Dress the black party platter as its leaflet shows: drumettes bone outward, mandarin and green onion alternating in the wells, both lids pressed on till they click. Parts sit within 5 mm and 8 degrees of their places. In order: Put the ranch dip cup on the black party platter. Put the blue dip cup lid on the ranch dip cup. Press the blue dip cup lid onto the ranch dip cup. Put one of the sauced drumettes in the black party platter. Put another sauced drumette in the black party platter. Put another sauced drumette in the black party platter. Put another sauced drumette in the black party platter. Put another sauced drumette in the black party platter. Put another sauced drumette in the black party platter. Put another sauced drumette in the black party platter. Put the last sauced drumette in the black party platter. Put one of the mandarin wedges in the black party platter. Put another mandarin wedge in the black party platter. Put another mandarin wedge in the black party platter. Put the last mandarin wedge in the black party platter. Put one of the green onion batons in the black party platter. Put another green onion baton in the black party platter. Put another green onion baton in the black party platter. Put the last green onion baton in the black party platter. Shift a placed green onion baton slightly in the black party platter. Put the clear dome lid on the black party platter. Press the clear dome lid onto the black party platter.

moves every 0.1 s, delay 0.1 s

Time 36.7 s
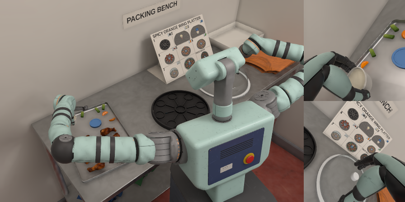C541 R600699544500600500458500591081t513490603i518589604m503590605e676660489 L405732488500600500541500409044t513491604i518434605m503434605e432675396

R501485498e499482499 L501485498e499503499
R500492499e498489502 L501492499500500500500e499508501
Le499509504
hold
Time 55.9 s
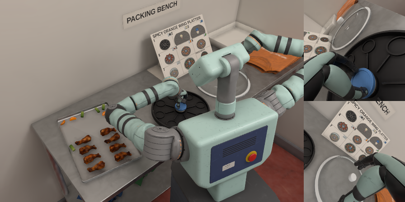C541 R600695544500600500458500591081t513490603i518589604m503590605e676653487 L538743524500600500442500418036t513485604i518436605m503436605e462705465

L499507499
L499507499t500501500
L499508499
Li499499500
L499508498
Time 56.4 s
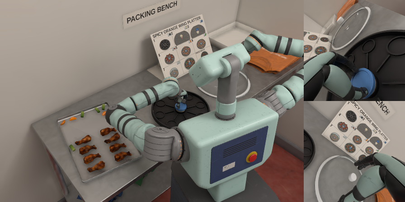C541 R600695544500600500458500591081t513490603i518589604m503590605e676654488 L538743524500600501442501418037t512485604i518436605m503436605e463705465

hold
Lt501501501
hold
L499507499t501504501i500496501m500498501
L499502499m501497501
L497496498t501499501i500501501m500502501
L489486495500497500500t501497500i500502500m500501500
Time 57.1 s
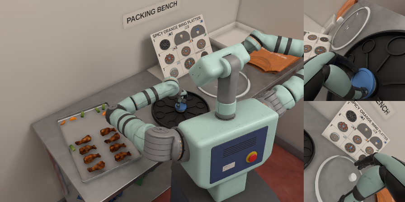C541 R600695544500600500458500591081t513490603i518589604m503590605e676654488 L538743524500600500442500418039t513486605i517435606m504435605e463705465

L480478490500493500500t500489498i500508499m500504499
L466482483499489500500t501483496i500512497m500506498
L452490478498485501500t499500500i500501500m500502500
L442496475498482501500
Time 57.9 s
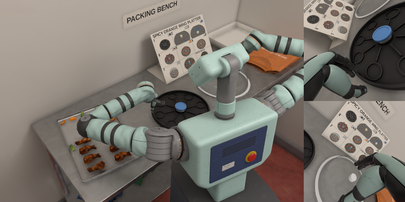C541 R600695544500600500458500591081t513490603i518589604m503590605e676653487 L499736508500600497481497402030t512482605i517439605m503439605e440696440

L436499473497479501500
L435499473498479500500
L437500473498480500500
L443503475498482500500
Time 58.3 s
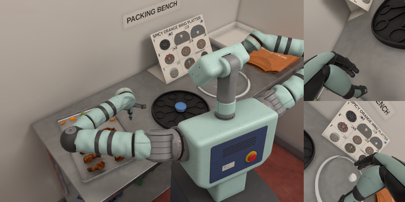C541 R600695544500600500458500591081t513490603i518589604m503590605e676653487 L471736497502600494512494401030t512482605i517439605m503439605e431687417

L451506479498484500500
L465507485498489500500
L479506491499493500500
L490503495
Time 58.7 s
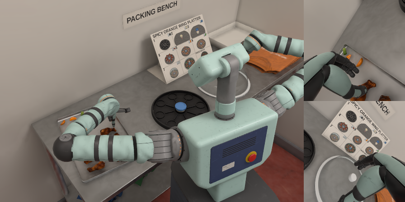C541 R600695544500600500458500591081t513490603i518589604m503590605e676653487 L453739489504600492531491405030t512482605i517439605m503439605e431680402

L498500498500499501500
hold
L501498499
L500499499
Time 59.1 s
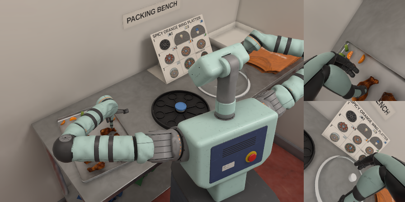C541 R600695544500600500458500591081t513490603i518589604m503590605e676653488 L451740488504600492534491406030t512482605i517439605m503439605e431680401

L500506499
L501514500
L501518500
L501518499
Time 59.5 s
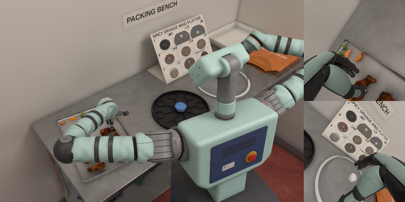C541 R600695544500600500458500591081t513490603i518589604m503590605e676653488 L451744488504600492534491406030t512482605i517439605m503439605e431682401

L501515499
L500510499t500496500i500503500m500503500
Lt500490500i500509500m500509500
L501500499t500494500i500506500m500505500
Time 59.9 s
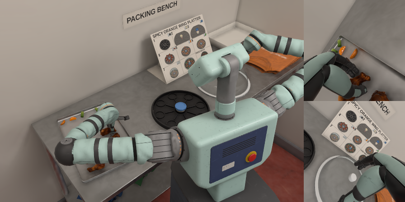C541 R600695544500600500458500591081t513490603i518589604m503590605e676653487 L451750488504600492534491406029t512481605i517440605m503440605e431686402

Lt501494498i500504499m500502499
Lt501490497i500506498m500503499
Lt501489497m500504499
Lt501493498m500503499
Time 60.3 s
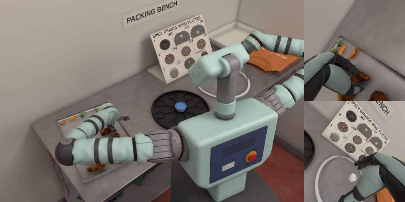C541 R600695544500600500458500591081t513490603i518589604m503590605e676653487 L451751488504600492534491406016t513474604i518446605m503445605e431686402

Lm500503499
Lt500493498
hold
Lt500492498
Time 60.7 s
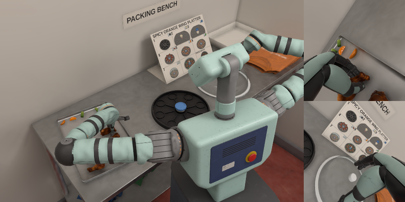C541 R600695544500600500458500591081t513490603i518589604m503590605e676653487 L451751488504600492534491406015t513474604i518447605m503446605e431686402

hold
hold
Lt501491498i500505499m500503499
hold
L501498499i500506499m500504499
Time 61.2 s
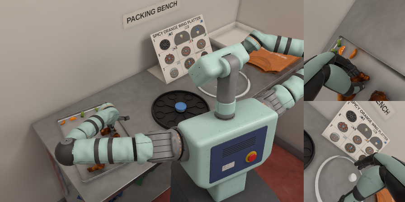C541 R600695544500600500458500591081t513490603i518589604m503590605e676653487 L451751488504600492534491406015t512473604i518447605m503446605e431686402

Li500507498
Lt501490497
hold
L501496499t501489497i499506498
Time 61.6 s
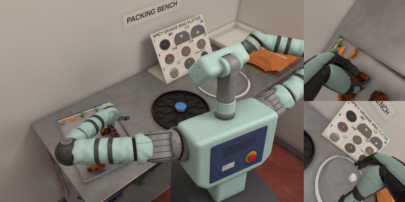C541 R600695544500600500458500591081t513490603i518589604m503590605e676653487 L451751488504600492534491406014t512474604i518447605m503446605e431686402

L501491499
L506482500500502500500m500504498
L515472502500505500500
L529470504500510500500
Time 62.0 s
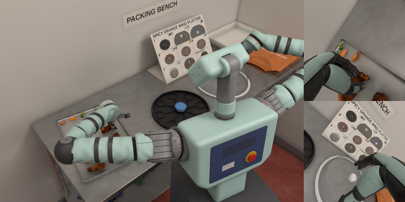C541 R600695544500600500458500591081t513490603i518589604m503590605e676653487 L453745489503600492532492406014t512473604i517447605m503446605e431684402

L544474506500515500500
L556482508500519500500
L563491509500522500500
L566497509500523500500
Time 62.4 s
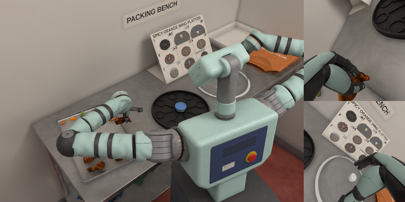C541 R600695544500600500458500591081t513490603i518589604m503590605e676653488 L473736492501600492508492401014t512473604i517447605m503446605e431684410

L567499509499523499500
L567499509500523499500
L567498509500523499500
L567498509500522499500
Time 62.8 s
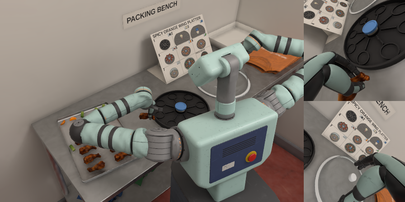C541 R600695544500600500458500591081t513490603i518589604m503590605e676653488 L499736495498600491477491403014t512473604i517447605m503446605e435692431

L567498509500522500500
L566498509501523500500
L566499509501523499500
L563501508500521498500
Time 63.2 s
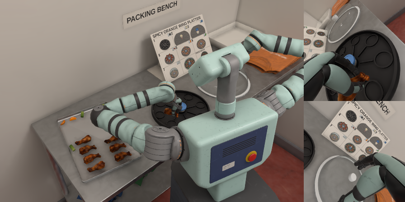C541 R600695544500600500458500591081t513490603i518589604m503590605e676653487 L529736500494600492446490417014t512473604i517447605m503446605e450697455

L556504507500519499500
L543506505501515499500
L527506503501510499500
L513504502501505499500
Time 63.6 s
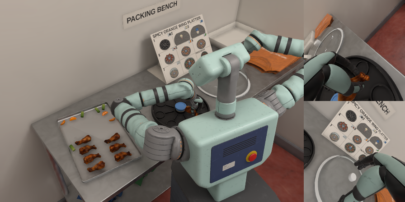C541 R600695544500600500458500591081t513490603i518589604m503590605e676653487 L555739503493600493423490437014t512473604i517447605m503446605e468700470

L504501500
L500499499
hold
hold
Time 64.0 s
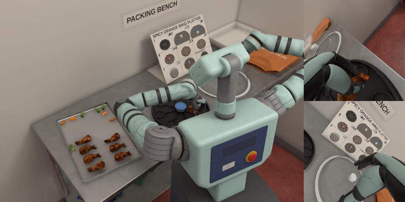C541 R600695544500600500458500591081t513490603i518589604m503590605e676653488 L557739504493600494421491439014t512473604i517447605m503446605e471702471

hold
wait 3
L499507498500501500500
L498515498
L499517498500501499500
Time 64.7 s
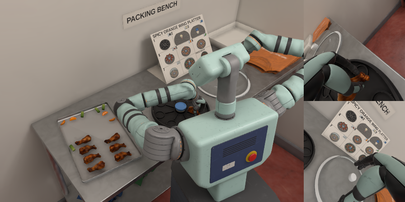C541 R600695544500600500458500591081t513490603i518589604m503590605e676653487 L557741504493600494421491440014t512473604i517447605m503446605e471703471

L499517498
L499514499500501500500
L500510499t500492498i500505499
Lt500497500i500502500m500501500
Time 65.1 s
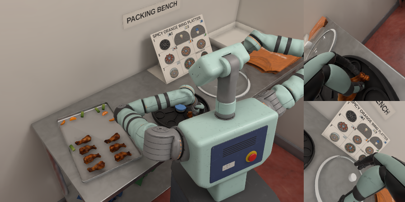C541 R600695544500600500458500591081t513490603i518589604m503590605e676653487 L556748503494600494420491441014t512473604i517447605m503446605e471708469

L500500498t500501500i500499500m500499500
Lt500501500i500498500m500498500
Lt500501500i500498500m500498500
Lt500502500i500497500m500497500
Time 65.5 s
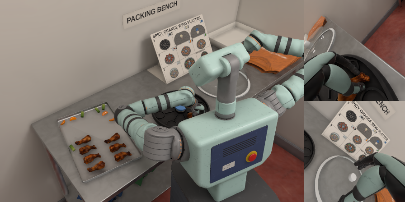C541 R600695544500600500458500591081t513490603i518589604m503590605e676653487 L557750503494600494420491441017t512475605i517446605m503445605e471709468

L499499499m500497500
Lm500497500e501504499
hold
Lm500497501
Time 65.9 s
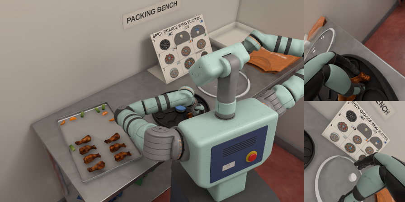C541 R600695544500600500458500591081t513490603i518589604m503590605e676653487 L556750503494600494420491441021t512477605i517444605m503443604e471710468

hold
hold
L500493499
L498487499t500502500i500499500m500495501
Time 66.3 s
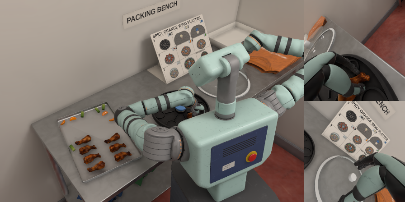C541 R600695544500600500458500591081t513490603i518589604m503590605e676653487 L556750503494600494420491441021t512477605i517444605m503443604e471710468

L491478500501497500500t501505500i500497500m500497500
L480471502501493500500i500497500m500499500
L464473504500488500500i500497500
L451479505500484499500
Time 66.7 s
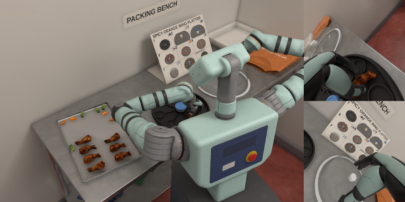C541 R600695544500600500458500591081t513490603i518589604m503590605e676653487 L552742504494600495423492437028t513481605i518441605m503439605e467704468

L441488504501481499500
L436496501501478499500e461496461
L435498497501477500500e464497457
L436499493502477500500
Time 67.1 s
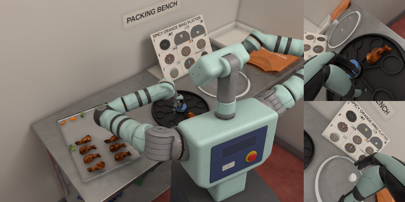C541 R600695544500600500458500591081t513490603i518589604m503590605e676653487 L528736506498600494444494418030t513482605i518440605m503439605e450699455

L437500488502477500500
L438500484501477500500
L440499480501477501500
L441499477501476501500
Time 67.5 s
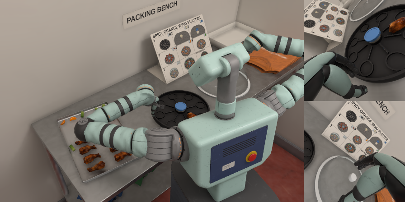C541 R600695544500600500458500591081t513490603i518589604m503590605e676653487 L503736503500600497471497404030t513482605i518439605m503439605e437695433

L442500472501476500500
L443500468501477501500
L446499464501477501500
L448500461501477501500
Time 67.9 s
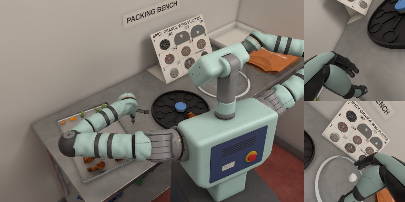C541 R600695544500600500458500591081t513490603i518589604m503590605e676653487 L474736491501600499511499401030t513482605i518439605m503439605e431686409

L454503462501480501500
L462506465501483501500
L474507474500488501500
L485506484500493501500
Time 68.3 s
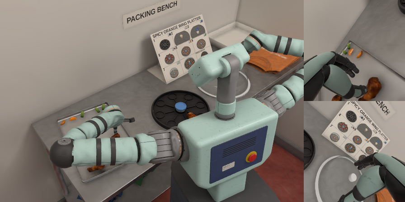C541 R600695544500600500458500591081t513490603i518589604m503590605e676653488 L454738475500600502541502409030t513482605i518439605m503439605e434670388

L493503492500496501500
hold
hold
hold
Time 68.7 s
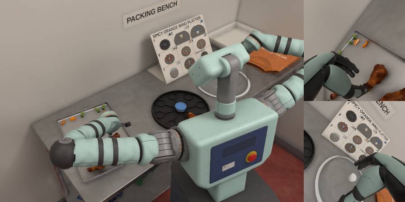C541 R600695544500600500458500591081t513490603i518589604m503590605e676653488 L450740471499600502547502412030t513482605i518439605m503439605e436666385

hold
hold
L501498500
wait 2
L501499499
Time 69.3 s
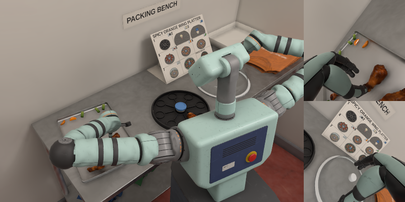C541 R600695544500600500458500591081t513490603i518589604m503590605e676653488 L450740471499600502547502412030t513482605i518439605m503439605e436667385

hold
L500500499
L500506499
L501514499
L501518499
L500518499
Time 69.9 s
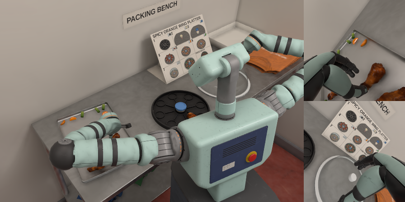C541 R600695544500600500458500591081t513490603i518589604m503590605e676653488 L450743471499600502547502412030t513482605i518439605m503439605e435669386

L500514498
L501509499t500496500i500503500m500503500
L501504499t500490500i500508500m500508500
Lt500492500
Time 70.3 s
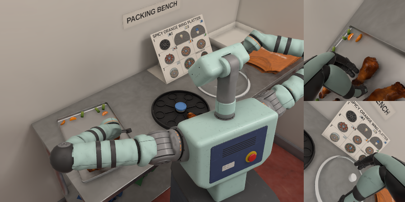C541 R600695544500600500458500591081t513490603i518589604m503590605e676653488 L450750471499600502547502412029t513482605i518440605m503440605e434675387

Lt500494498i500503499m500502499
Lt501491497i500505498m500501499
Lt501489497i500506498m500501499
Lm500502499
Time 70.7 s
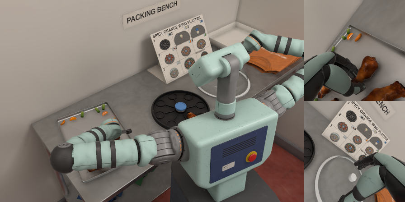C541 R600695544500600500458500591081t513490603i518589604m503590605e676653488 L450751471499600502547502412017t513474604i518445605m503445605e434675387

Lt501492498i500507498m500503499
Lt501492498i499508498m500504499
hold
Lt501491497
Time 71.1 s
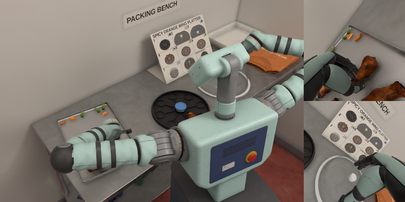C541 R600695544500600500458500591081t513490603i518589604m503590605e676653488 L450751471499600502547502412015t513473604i518445605m503446604e434675387

Lt501490497i500508498
L500494499
L501488500
L506479505500502500500
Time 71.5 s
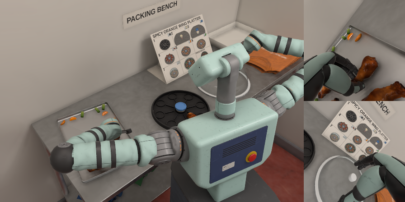C541 R600695544500600500458500591081t513490603i518589604m503590605e676653488 L450750471499600502547502412015t513473604i517445605m503446605e434674387

L513472511500504500500
L523473519500506500500
L532477528500509500500
L538485536500511500500
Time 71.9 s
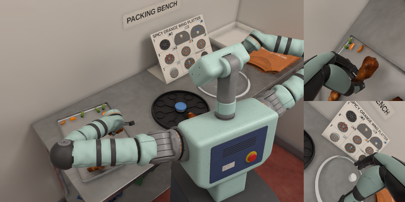C541 R600695544500600500458500591081t513490603i518589604m503590605e676653488 L456740476499600502542502409014t513473604i518446605m503446605e433674390

L543492540500513500500e495536556
L546497541500514500500
L547498541501514500500
L546498541501513499500
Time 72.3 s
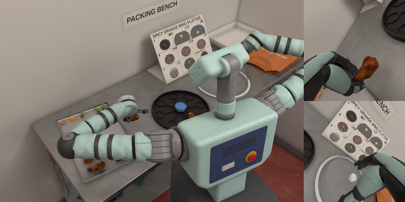C541 R600695544500600500458500591081t513490603i518589604m503590605e676654488 L474736493499600501524501403014t513473604i518446605m503446605e431689413

L546498540501513499500
L546499540501514500500
L544500540501513500500
L539503535501511499500
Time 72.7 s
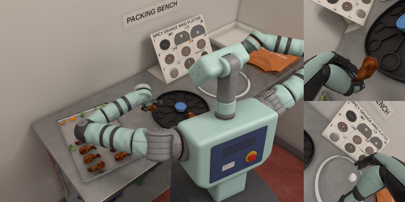C541 R600695544500600500458500591081t513490603i518589604m503590605e676653487 L495736511499600501503501400014t513473604i518446605m503446605e439698439

L532506529501510499500
L521506520501507500500
L512505511501504500500
L504502504
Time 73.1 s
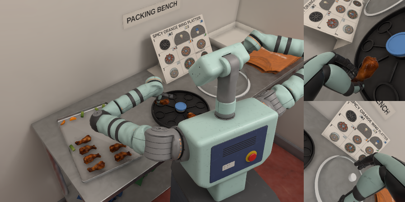C541 R600695544500600500458500591081t513490603i518589604m503590605e676653487 L509739525499600500488500401014t513473604i518446605m503446605e450702453

L500500500
L499499499501500499500
hold
hold
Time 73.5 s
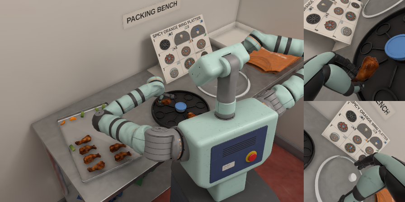C541 R600695544500600500458500591081t513490603i518589604m503590605e676653487 L511740526500600501487501401014t513473604i518446605m503446605e451703454

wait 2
L499499498
hold
L499498498
hold
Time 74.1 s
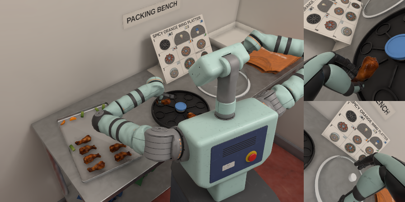C541 R600695544500600500458500591081t513490603i518589604m503590605e676653487 L511740526500600502487502401014t513473604i518446605m503446605e451703454

hold
hold
L499507499500501500500
L499515500500503500500m501504499
L499517500501503500500
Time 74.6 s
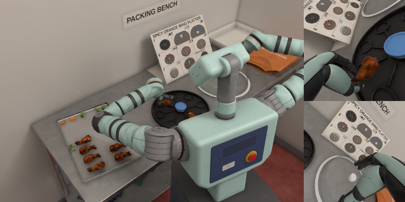C541 R600695544500600500458500591081t513490603i518589604m503590605e676653487 L510742526500600501486501401014t513473604i518446605m503446605e451704454

L499517499501502500500
L499514499
L500510499t501493498i500506498m500503499
Lt500498500i500502500m500501500
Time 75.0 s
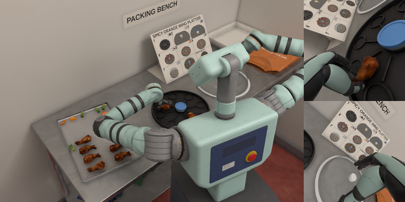C541 R600695544500600500458500591081t513490603i518589604m503590605e676653487 L510750526500600502483502401014t513473604i518446605m504447605e451709452

L500500498t500501500i500499500m500499500
Lt500501500i500498500m500498500
Lt500501500i500498500m500498500
Lt500502500i500498500m500498500
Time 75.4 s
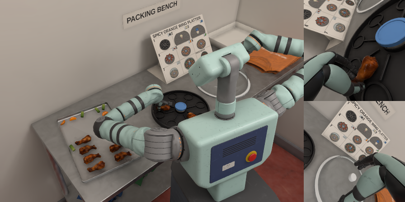C541 R600695544500600500458500591081t513490603i518589604m503590605e676653487 L510751526500600502483502401017t513475604i518444605m504445605e451710452

hold
Lt500503500
Li500501500
hold
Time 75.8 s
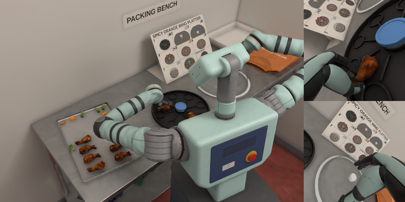C541 R600695544500600500458500591081t513490603i518589604m503590605e676653487 L510750526500600502483502401020t513475604i518442605m504443605e451710452

Lt500503500
hold
hold
hold
